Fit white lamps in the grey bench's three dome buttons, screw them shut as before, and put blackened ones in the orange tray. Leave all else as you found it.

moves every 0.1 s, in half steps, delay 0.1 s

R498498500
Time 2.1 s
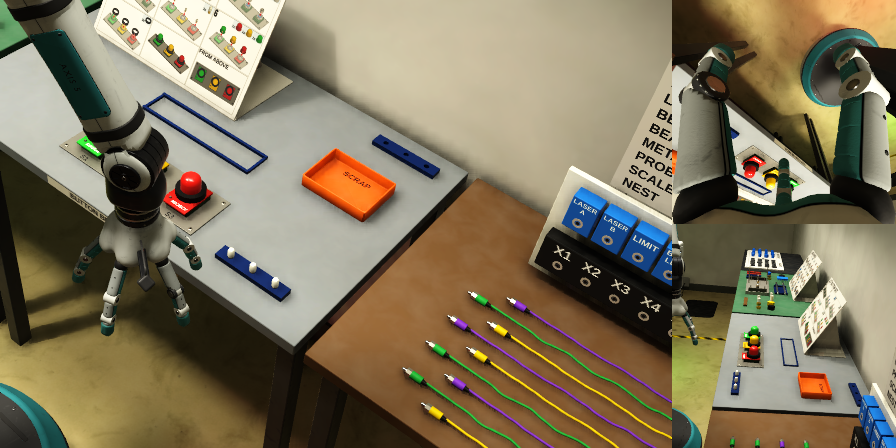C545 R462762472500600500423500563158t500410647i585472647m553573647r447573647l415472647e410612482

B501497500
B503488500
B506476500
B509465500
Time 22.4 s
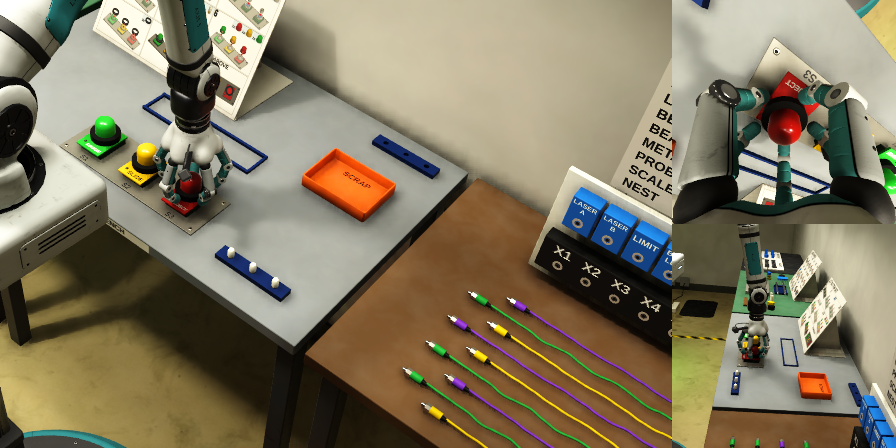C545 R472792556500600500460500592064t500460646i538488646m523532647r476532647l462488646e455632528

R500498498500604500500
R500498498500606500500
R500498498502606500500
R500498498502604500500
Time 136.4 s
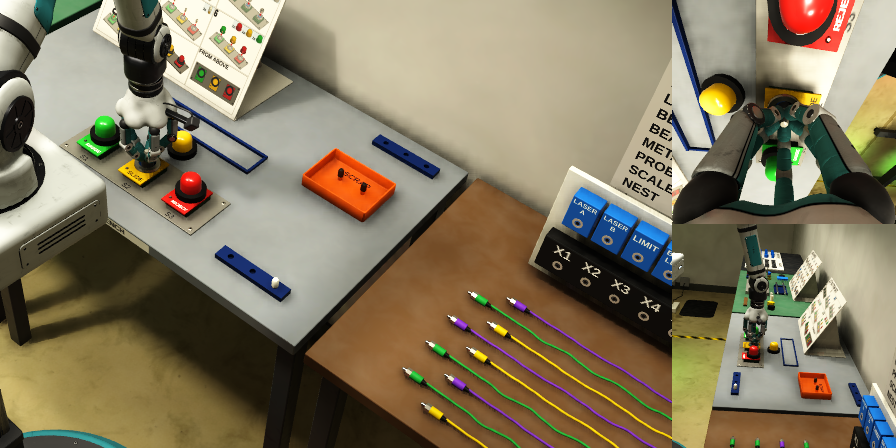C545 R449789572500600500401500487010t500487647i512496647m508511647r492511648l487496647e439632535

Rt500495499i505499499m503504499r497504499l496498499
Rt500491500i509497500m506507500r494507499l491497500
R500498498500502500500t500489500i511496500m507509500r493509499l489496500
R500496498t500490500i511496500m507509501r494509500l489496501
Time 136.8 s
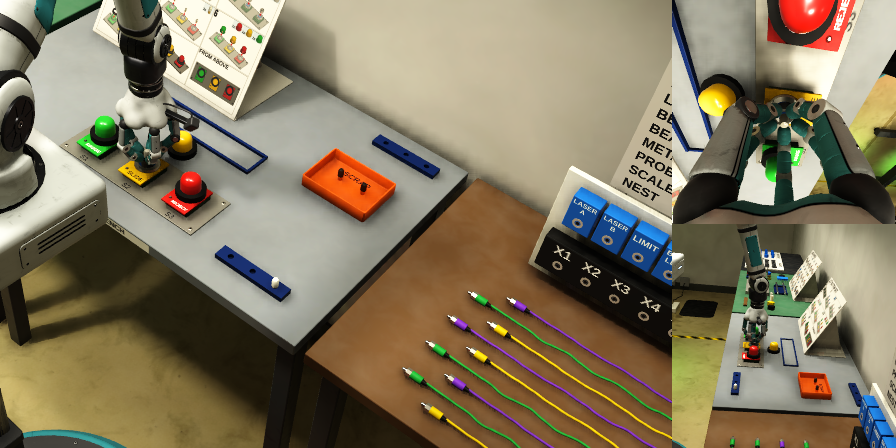C545 R449789572500600500401500487022t500481647i518495646m511515646r489515646l482494646e439632535

R500490498t500490500i510496501m506509501r494508501l489496501
R502482498t500490501i510497501m506509501r494508501l489496501
R502474498t500490500i509497500m506508500r494508500l490497500
R502472498500498500500m504505500l494498500
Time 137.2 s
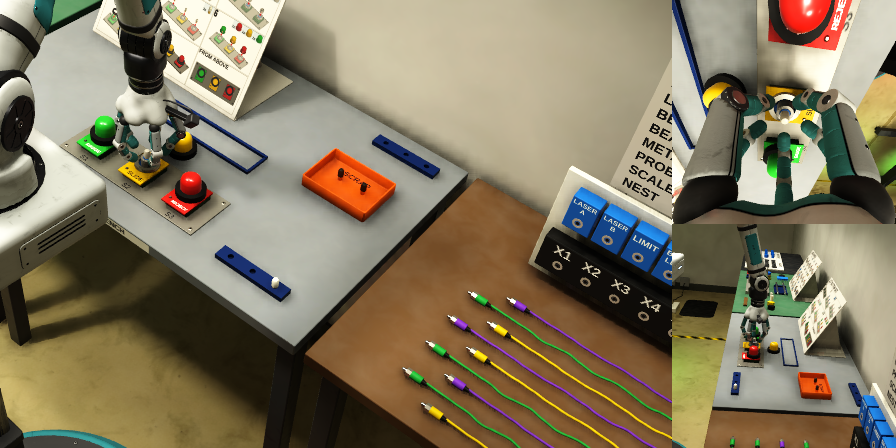C545 R450787573500600500401500488048t500468647i530490647m519526647r481526647l469490647e438631534

R508470504500488500500l498499500
R514472512500478500500
R520480520500472500500
R524488526500468500500i501500500
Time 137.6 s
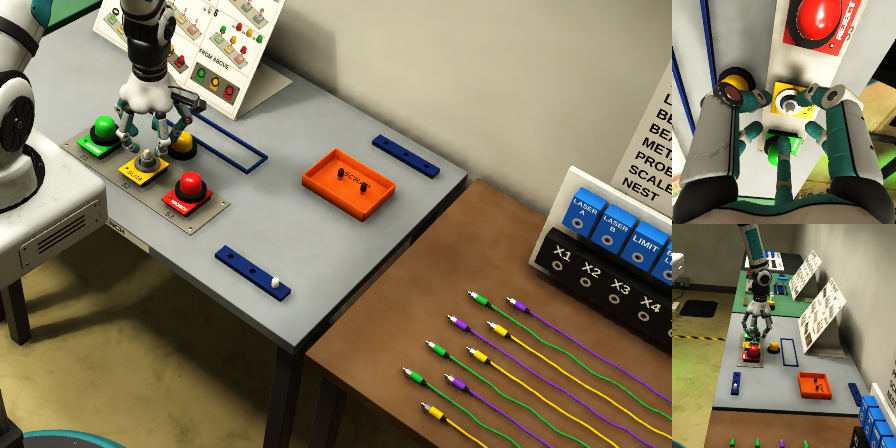C545 R452781575500600500403500474058t500463646i535489646m522530647r478530647l465488647e439627532

R524496528500466500500
R524502528500466500500
R524504526500466500500
R524502524502466500500
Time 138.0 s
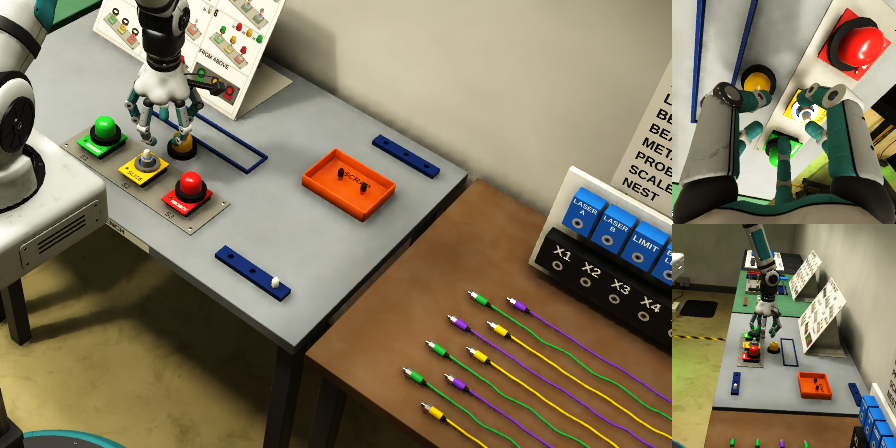C545 R457781582500600499413499450058t500463646i535489646m522530647r478530647l465488647e441630533

R522502520502466500500
R518502518500466500500
R516500518500466500500
R514502514500468500500
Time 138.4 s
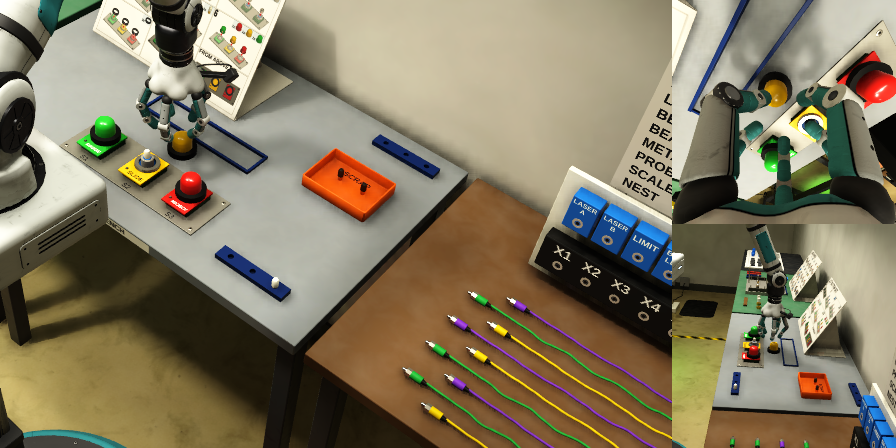C545 R462782587500600499429499429058t500463646i535489646m522530647r478530647l465488647e443633535

R512502512502468500500
R510500510502470500500
R506498504500480500500
hold
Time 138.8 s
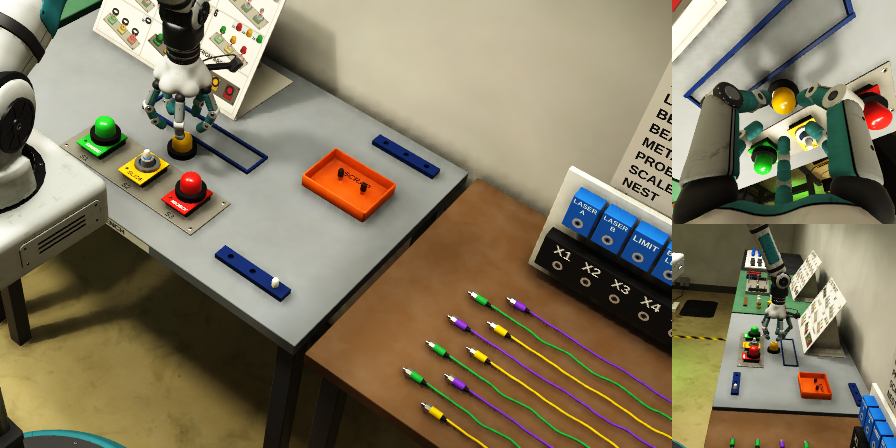C545 R464782590500600499445499416058t500463646i535489646m522530647r478530647l465488647e444635535

hold
hold
hold
R500514498t500503500i497501500m497497500r502497500l503501500
R500532498t500505500i496501500m497496500r503496500l504502500
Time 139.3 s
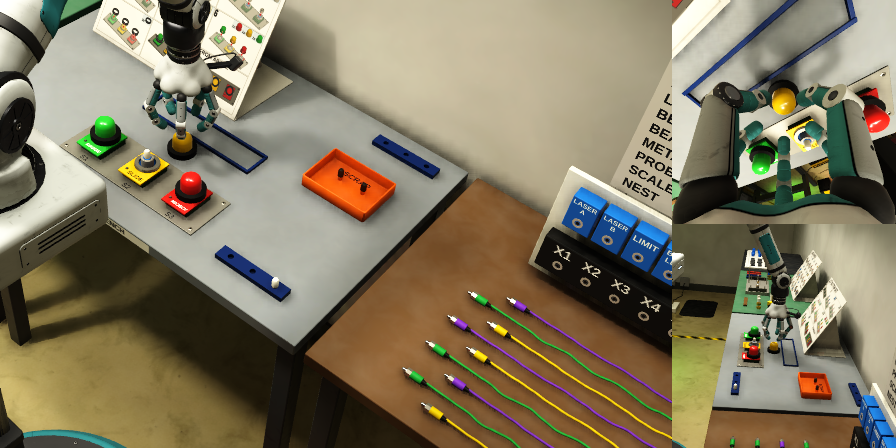C545 R464782590500600499446499416058t500463646i535489646m522530647r478530647l465488647e444636536

R500540498i496501500m497496500r503496500l505502500
R502540498t500505500i496501500m497495500r503496500l505502500
R500532496t500504500i496501500m497495500r503496500l505502500
R500524496t500505500i496501500m497495500r503496500l505502500
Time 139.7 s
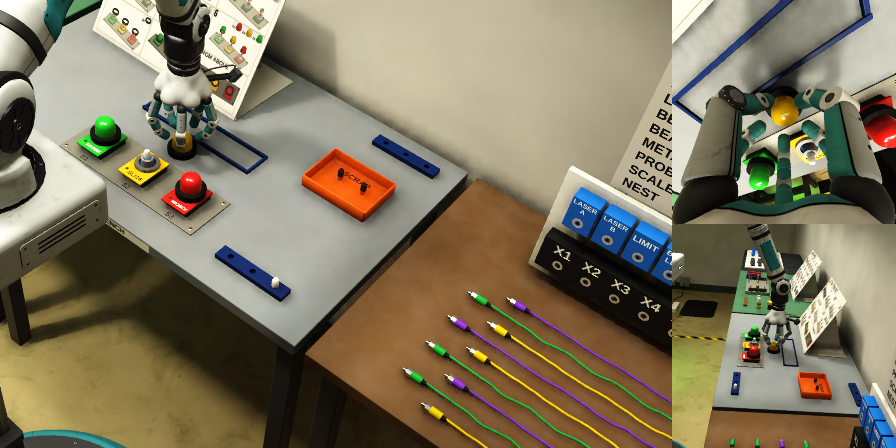C545 R464791590500600499446499416045t500469646i531490646m518525647r482525647l471490647e445643539

R500512498t500505500i496501500m496495500r503496500l505502500
Rt500505500i496501500m496495500r503496500l505501500
R500498498502498500500t500505500i496502500m496495499r503496500l505501500
Rt500499500i496502500m499499499r500499500l501500500
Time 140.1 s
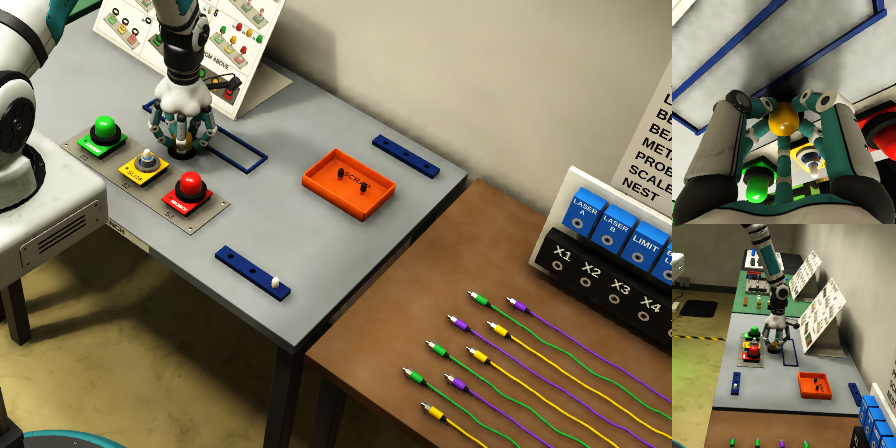C545 R464794590500600499446499416035t500474647i526491646m515520648r485521647l476492647e445644539

Ri495502500
Rt500504499i497501499m497496498r503496498l505502498
R500498498500498500500t500510497i491503496m492490495r508490495l512504495
Rt500511496i488504493m490487493r510487493l516505493
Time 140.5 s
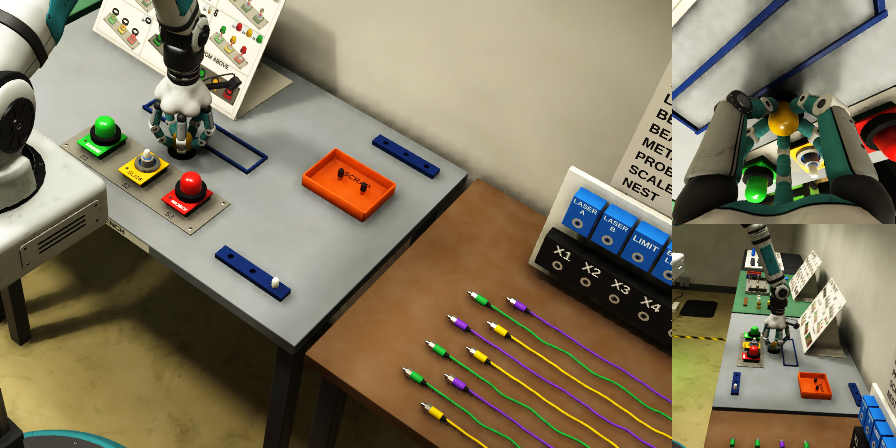C545 R464794590500600500447500415033t500475647i524493647m514519647r485520647l477492647e445644539

Rt500510495i487504493
R500492496t500510495m490487492l514505493
R500470496
R500442498l515506492
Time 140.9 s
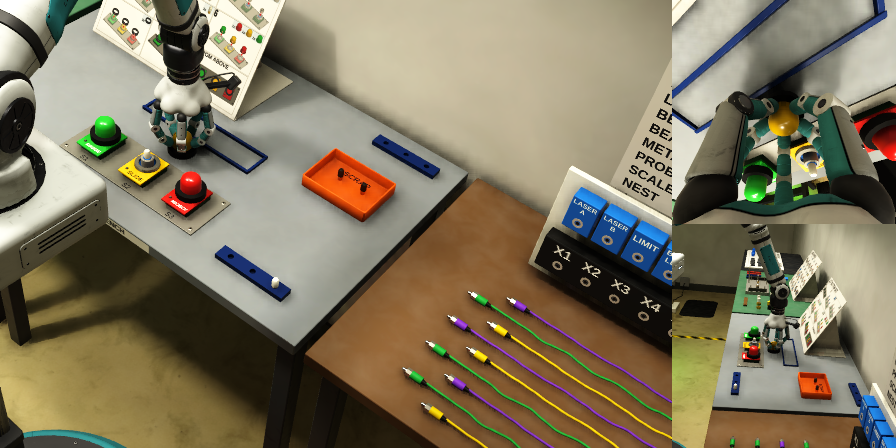C545 R463793590500600500447499415032t500476647i523493646m514519647r486520647l477492647e445644539

R500420496
R494410488
R474428466500498500500t500511495i487504493m490486492r509487492
R454456442500496500500t500512495i486504493m489485491r510486492l516506492
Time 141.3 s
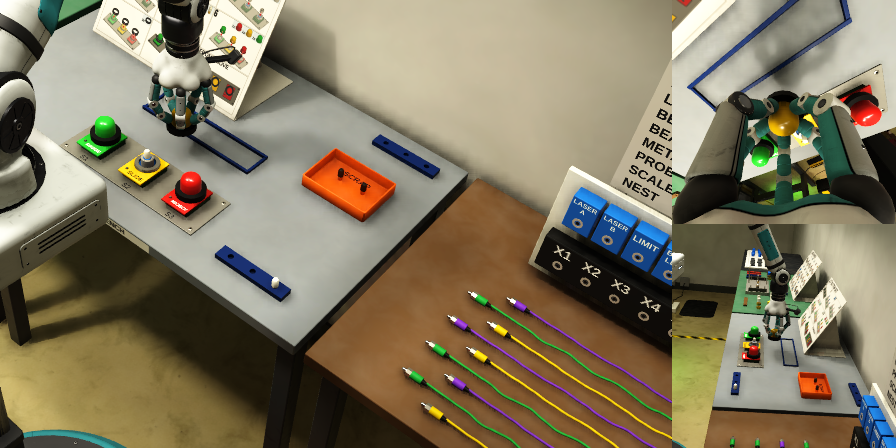C545 R461775587500600500447500415031t500476647i523493646m514519647r486520647l477492647e442628532

R444482432498494500500t500512494i485504492r510485491l517506491
R446500434
R462520450500498500500
R478530470500496500500m489484490
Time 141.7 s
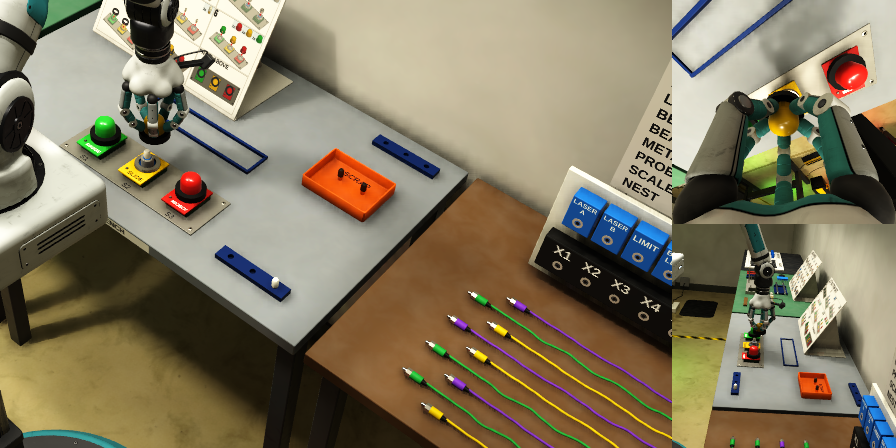C545 R451775574500600500450500413031t500476646i523493646m514519647r486519647l477492647e437622528

R490522486
hold
hold
R500498496
hold
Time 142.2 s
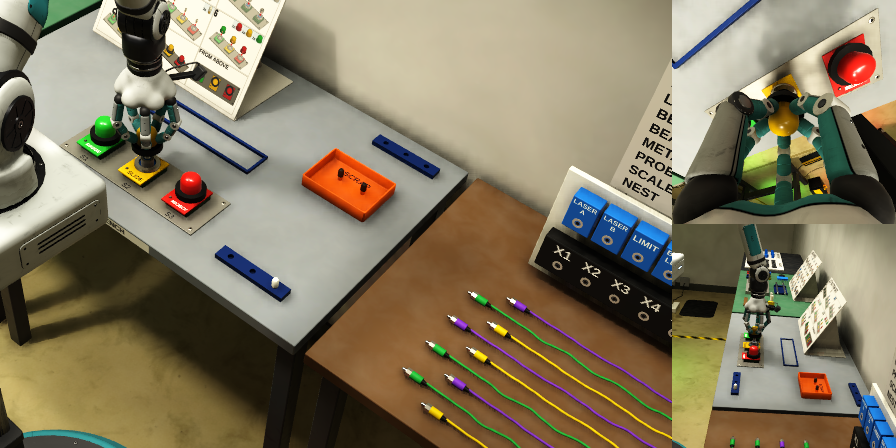C545 R449778572500600500451500413031t500476646i523493646m514518647r486519647l477492647e437623529

hold
R502516500496500502500
R504532500490500504500
R504532500490500504500
R502524500492500502500i486504493l517507491
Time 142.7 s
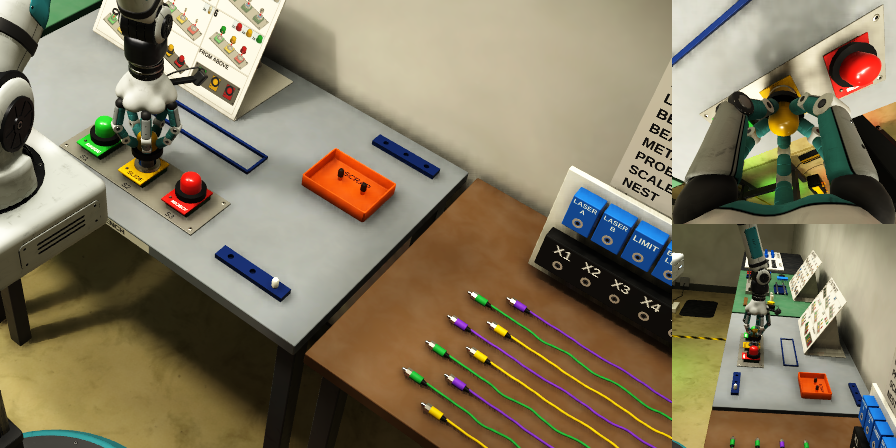C545 R450782572499600496451496413031t500476646i523493646m514518647r486519647l477492647e438627532

R498518496
R498514494t500513494i485504493m488484490r510485491l517507491
R498516492t500514493i483505492m487484489r510484491l517507491
R500516494i483506491m486484489r509485492
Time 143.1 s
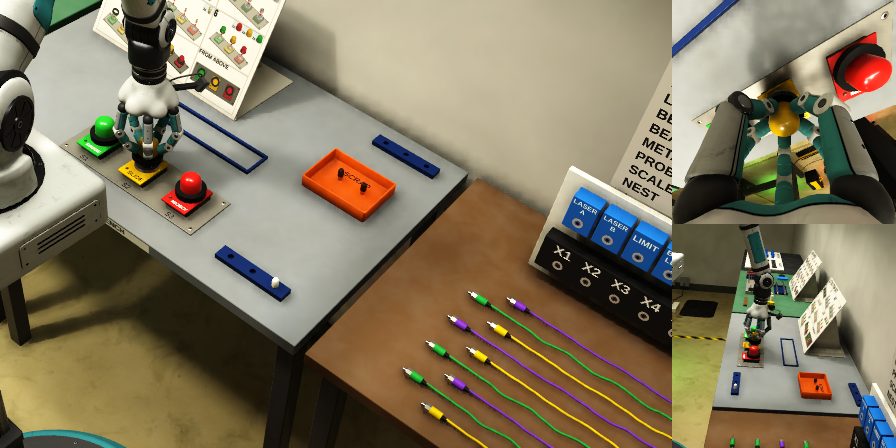C545 R450785573498600493451492413031t500475647i524492647m515518647r487519645l478492646e439631535

R500514496t500514493m486485490r510485492l518506491
R500514496
R500516498
hold
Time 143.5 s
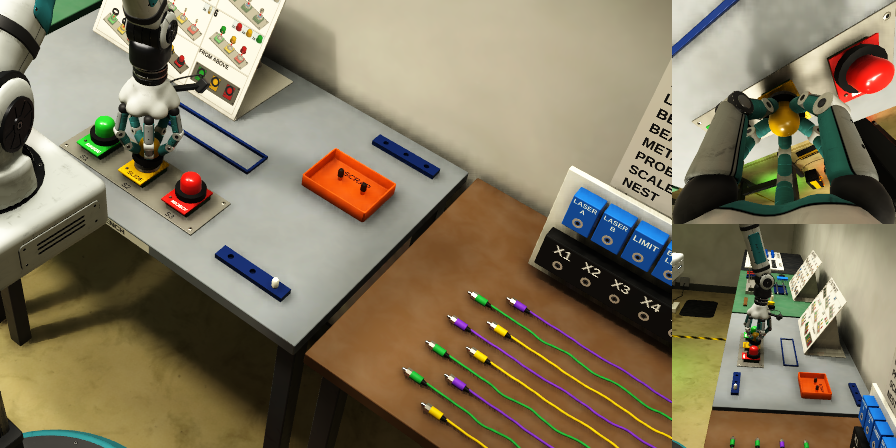C545 R450785573497600492451492413030t500475647i524492647m515517646r488519645l479492646e439632535

R500516494506500498500
R498516492510500496500
R498506492512500494500i483505491r511484490
R500504492510500496500t500512494m488482489r512482488
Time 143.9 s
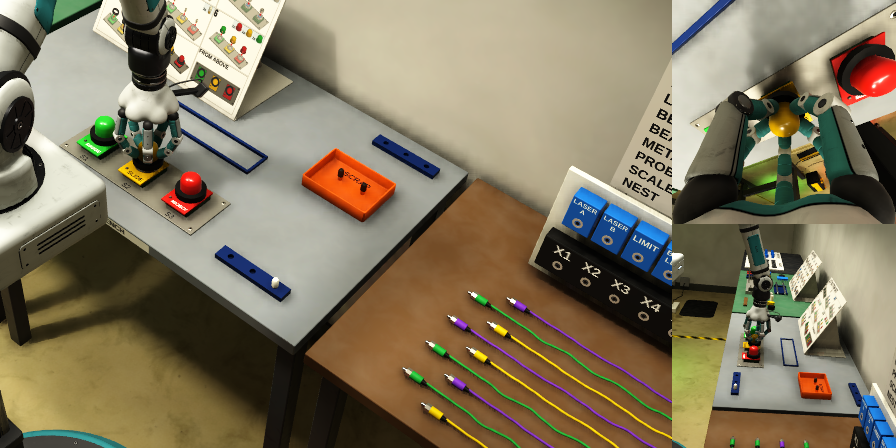C545 R449788573499600496451496413031t500476646i523494646m514519647r487520647l478493646e439632535

R500500494
R500500496
Ri484504492r512483489l518507490
hold
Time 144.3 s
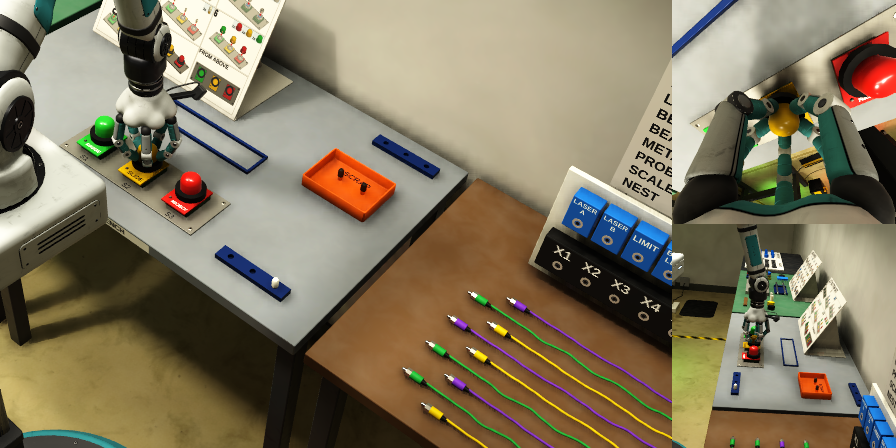C545 R449789572500600499451499413031t500476646i523493646m515518647r487520646l478492646e439632535

hold
Rt500507497i492502496m494491495r506491495l510504495
R502498498500502500500t500499500i499500500m499500500r500499500l501500500
Ri501500500m500501500r499500500l499500500
